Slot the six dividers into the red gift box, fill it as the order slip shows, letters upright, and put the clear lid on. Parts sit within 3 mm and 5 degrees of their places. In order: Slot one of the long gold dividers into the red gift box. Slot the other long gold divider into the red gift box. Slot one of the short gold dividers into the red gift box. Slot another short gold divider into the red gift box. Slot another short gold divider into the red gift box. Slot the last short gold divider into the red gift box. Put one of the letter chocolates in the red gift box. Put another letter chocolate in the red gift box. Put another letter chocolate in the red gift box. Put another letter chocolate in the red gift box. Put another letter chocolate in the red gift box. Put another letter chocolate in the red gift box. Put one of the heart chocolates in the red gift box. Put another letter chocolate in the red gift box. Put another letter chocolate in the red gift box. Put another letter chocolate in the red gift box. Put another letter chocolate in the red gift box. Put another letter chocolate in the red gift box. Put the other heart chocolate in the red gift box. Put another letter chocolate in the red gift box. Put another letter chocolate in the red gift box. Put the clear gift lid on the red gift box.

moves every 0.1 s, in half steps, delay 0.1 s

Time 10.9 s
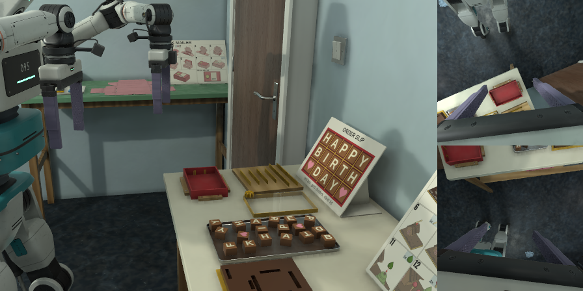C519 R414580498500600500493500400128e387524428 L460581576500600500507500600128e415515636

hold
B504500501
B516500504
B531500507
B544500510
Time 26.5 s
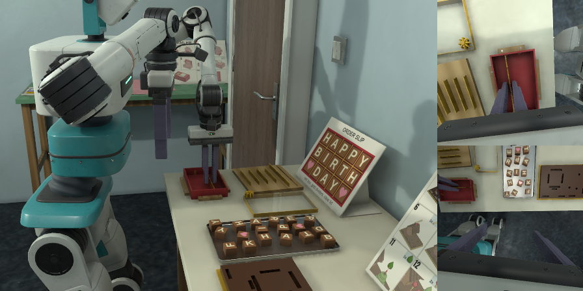C519 R471581485500600500504500400128e447534417 L496636563500600500402500480013e484521620

L500468500
L504462501
L521470505
L542486512
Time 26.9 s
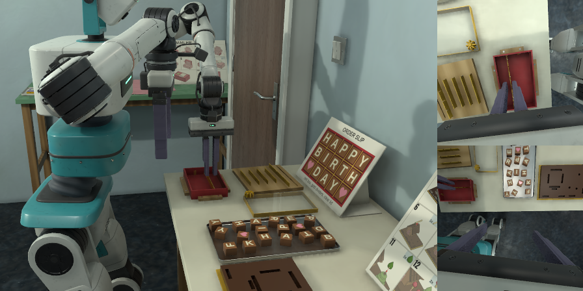C519 R471581485500600500504500400128e447534417 L498628563500600500402500480013e482518623

L572496520500496502500
L596500525e511526505
L607500527500496500500
L609500529
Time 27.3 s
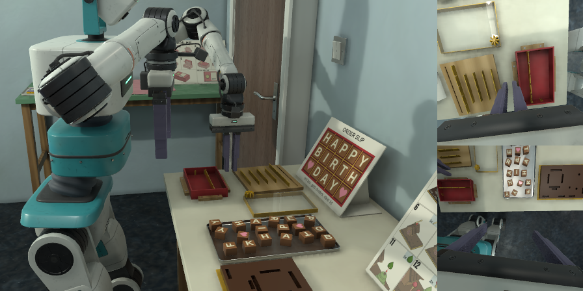C519 R471581485500600500504500400128e447534417 L518627569499600500403499478013e484523625

L611502529502498498500
L609500527502496498500
L603500526
L592502523500498498500
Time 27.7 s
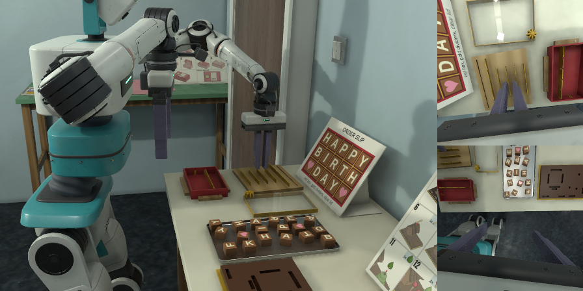C519 R471581485500600500504500400128e447534417 L539627574499600500403499475013e488531622

L565502515
L535504507
L514504502
L504506501
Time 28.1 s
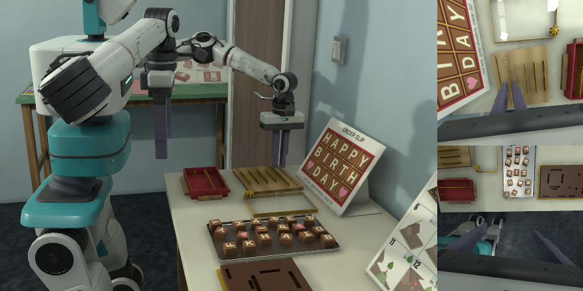C519 R471581485500600500504500400128e447534417 L551628577499600500403499475013e490540615

L502508500500498498500
L500506500
hold
L500500500
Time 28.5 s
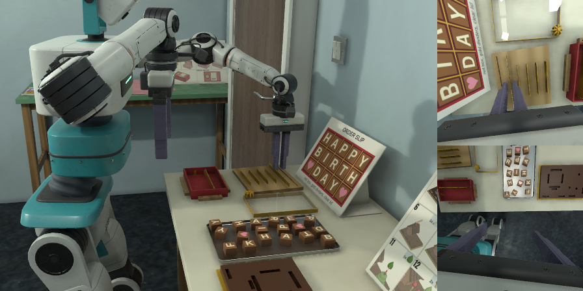C519 R471581485500600500504500400128e447534417 L551629577500600500403500474013e490540616

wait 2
L500506500
L500512500
L500520500
L500526498
